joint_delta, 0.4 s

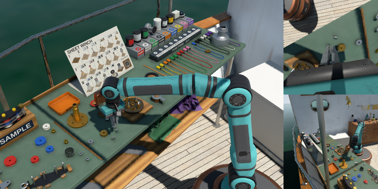R joints -47 9 90 0 81 46, 531 503 100, 0 0 -100, -2 100 0, 7. Base. Camera -420 991 1168, 63 -44 -64, -57 -82 0

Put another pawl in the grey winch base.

R576477525500500107499 B500500500
